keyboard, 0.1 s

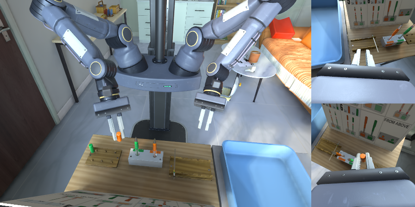R -121 458 404, 22 78 -58, -93 -1 -36, 15. L 180 494 482, -29 64 -71, -93 0 37, 15. Base. Camera 1401, 0 62 78, 100 0 0

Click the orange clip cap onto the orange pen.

R> d17 r8 w1 k1 e6 x6
